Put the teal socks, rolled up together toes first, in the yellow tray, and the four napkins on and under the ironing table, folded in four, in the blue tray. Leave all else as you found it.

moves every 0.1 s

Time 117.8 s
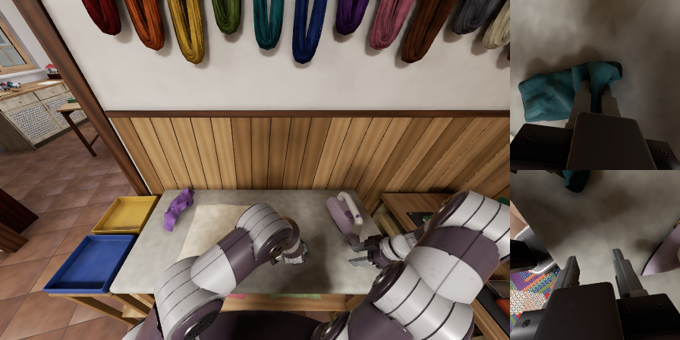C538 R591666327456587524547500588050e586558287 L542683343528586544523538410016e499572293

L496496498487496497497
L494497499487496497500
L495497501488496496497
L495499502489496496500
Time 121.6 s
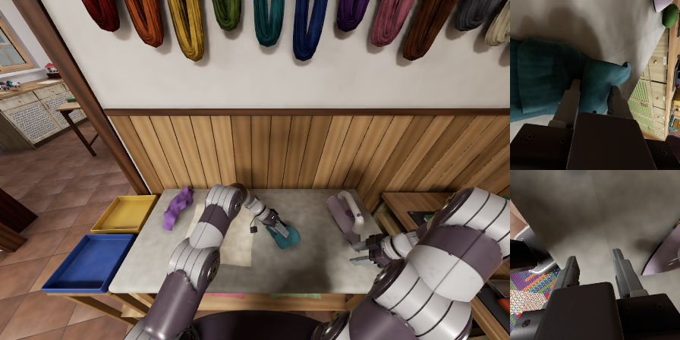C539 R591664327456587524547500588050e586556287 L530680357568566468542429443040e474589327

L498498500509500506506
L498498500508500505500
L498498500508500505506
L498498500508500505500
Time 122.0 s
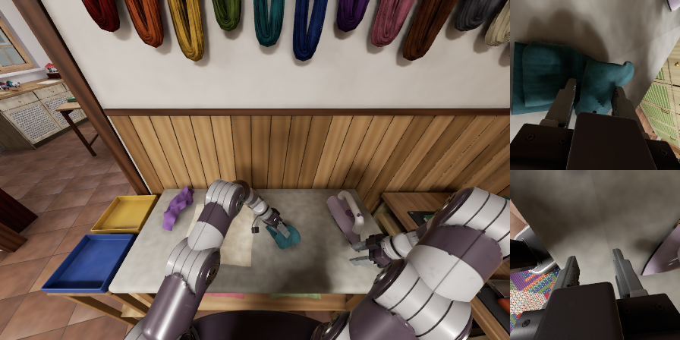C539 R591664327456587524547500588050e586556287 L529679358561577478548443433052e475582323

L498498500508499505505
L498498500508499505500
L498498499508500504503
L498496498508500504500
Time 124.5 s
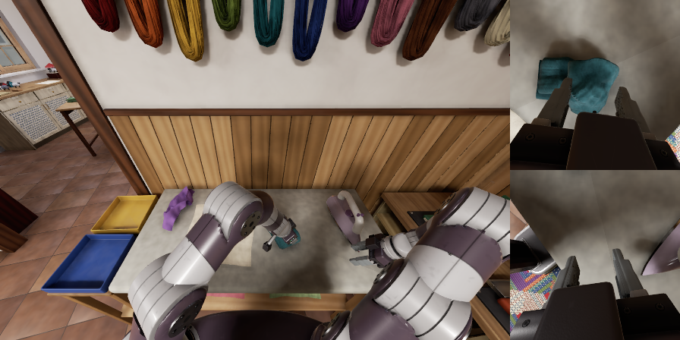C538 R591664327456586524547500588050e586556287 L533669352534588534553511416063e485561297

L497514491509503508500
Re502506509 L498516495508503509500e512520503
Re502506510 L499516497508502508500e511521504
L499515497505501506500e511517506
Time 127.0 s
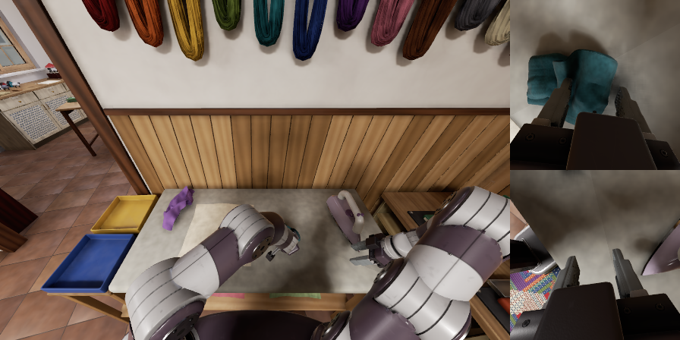C538 R591664327456587524547500588050e586555287 L534682351522587545546531417064e491575294

L497502499
L496502501501500500497
L496502502503500501497
L496501502505500502500
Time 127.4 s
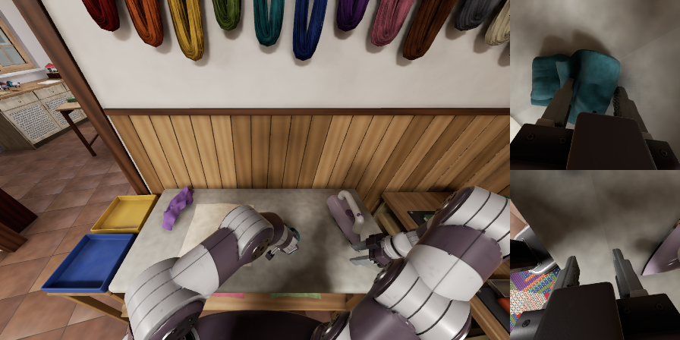C538 R591664327456587524547500588050e586555287 L533682352521586547546534418058e491575294

L497501501505500503497
L496501501505500503500
L497501501506500503497
L497501501507500503500
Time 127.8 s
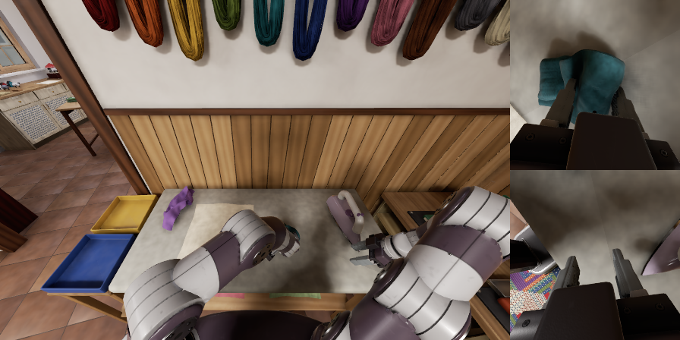C538 R591664327456587524547500588050e586555288 L533682354517582554544543421052e491577293

L497501502508500504497
L497502502508500504500
L497502502507499504497
L496502503506499503500
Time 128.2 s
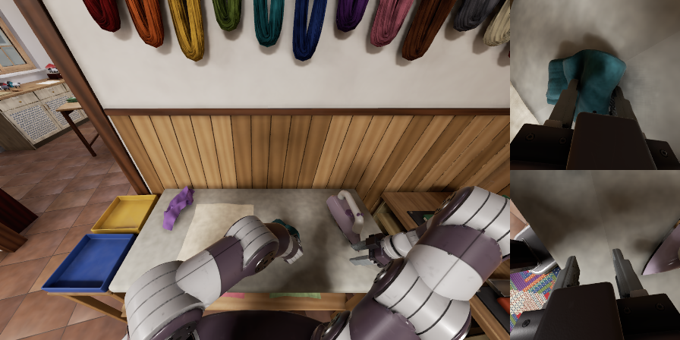C538 R591664328456586524547500588050e586555288 L532682355512577562541553426047e493580291

L497501502505500502497
L497501502
L497500501501500500497
hold
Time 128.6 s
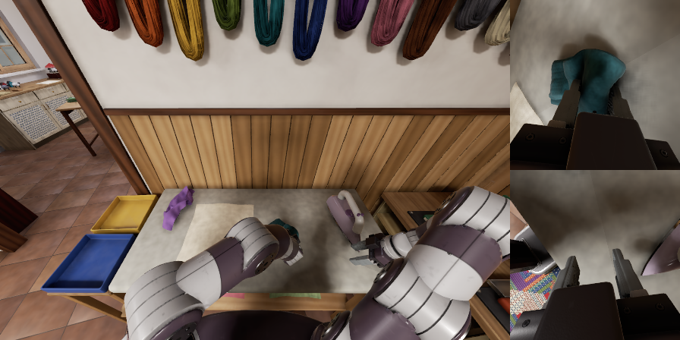C538 R591664328456587524547500588050e586555287 L531682355511576564541556427041e493580290

L499499499500500500497
L499500498
L499501499501500500497
hold
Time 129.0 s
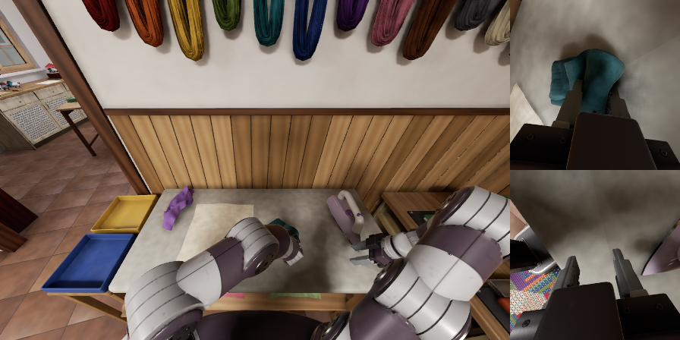C538 R591664327456587524547500588050e586555288 L531681356511575565540556428035e493580290

L498501499500500500497
L498502499
L499502499500500500497
hold
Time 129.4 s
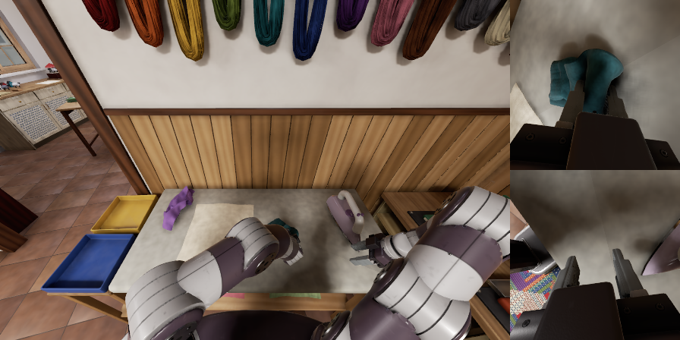C538 R591664327456587524547500588050e586555288 L531682356511576565540556428030e493581290

L499501499500500500497
hold
L498501499500500500497
hold
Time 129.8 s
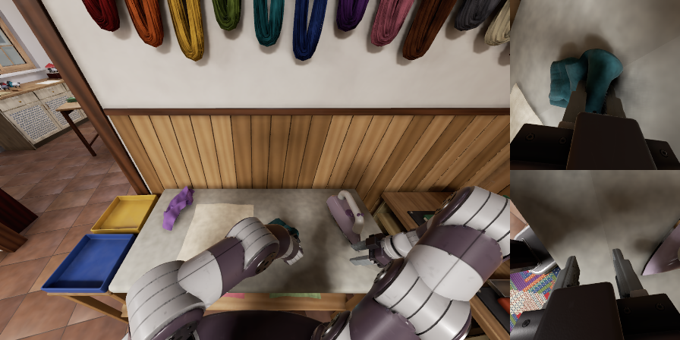C538 R591664328456587524547500588050e586555288 L531682356511576564540556427026e493581291

L498502499500500500497
hold
L499501499500500500497
L499501499
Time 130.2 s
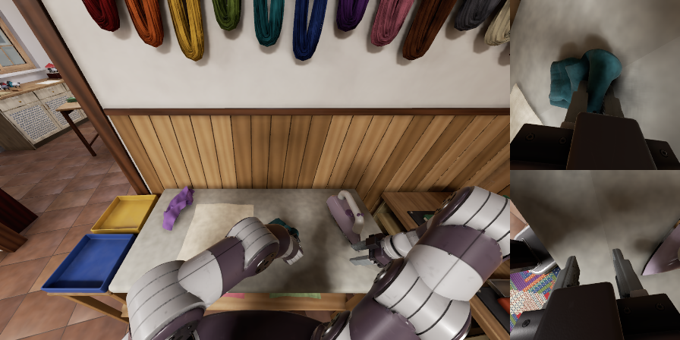C538 R591664328456587524547500588050e586555288 L531682356511576564540556427022e493581291

L499502499500500500497
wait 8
L498502499
hold
hold
hold
L499502499500500500497
hold
hold
L499501499500500499497
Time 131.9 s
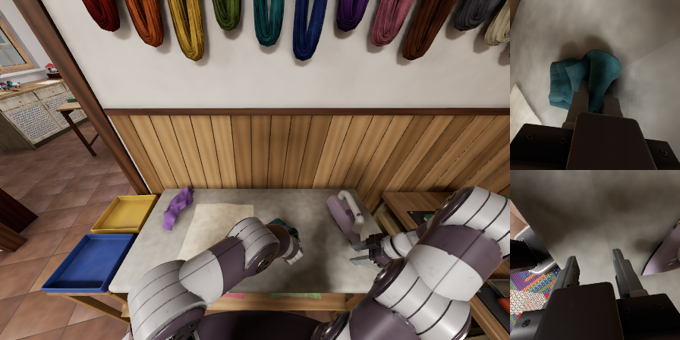C538 R591664328456587524547500588050e586555288 L531682357511576564540556427021e494581291

hold
hold
L498502498
hold
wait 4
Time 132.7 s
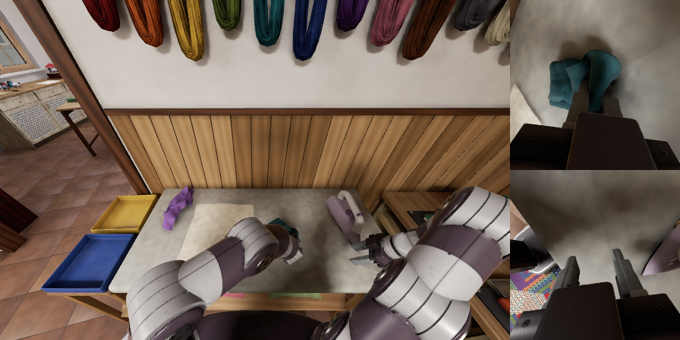C538 R591664328456587524547500588050e586555288 L531682357511576564541556427020e493581291

L498499499496500497500
L498496500492500493500
L497495501490500491500
L497495500490500491497
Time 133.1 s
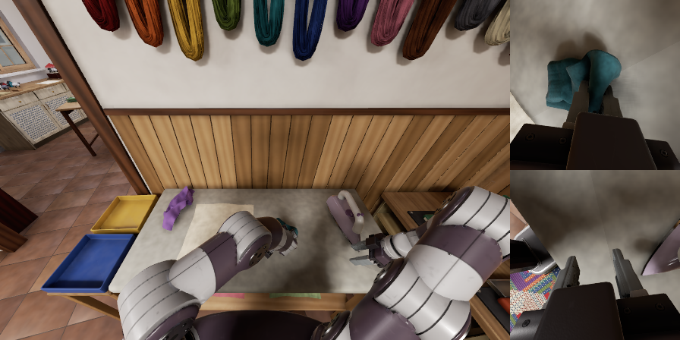C538 R591664327456586524547500588050e586555287 L531680357519581555545543422020e490578292

L497494499490500491500
L496495499490500491497
L495496500490500490500
L494498501490499491500
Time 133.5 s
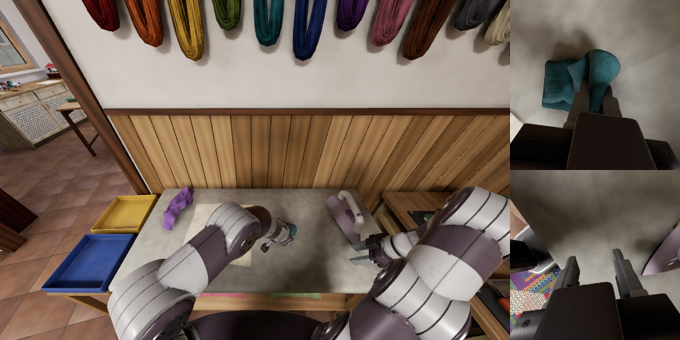C538 R591664327456586524547500588050e586555287 L530678358530585543550524417019e484575296

L494499502489499492500
L494499502489499493500
L494499501489499493500
L494499501488498493500
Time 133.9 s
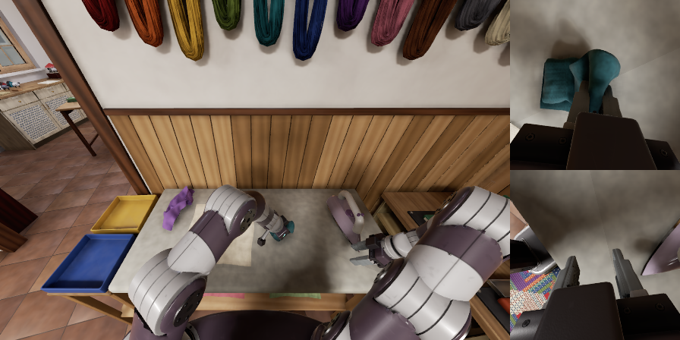C538 R591664327456587524547500588050e586555287 L529677360539588529553504416019e482570304

L494499501488498493497
L494499503489499492500
L494498505490499492500
L494498506489499493500
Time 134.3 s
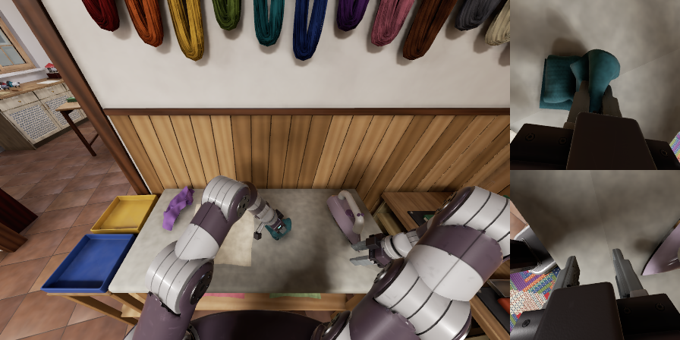C538 R591664327456587524547500588050e586555287 L527676363548587515555484418018e479570312

L494499506489499494500
L494500505488499494500
L494500505488499493500
L494500505488499493500
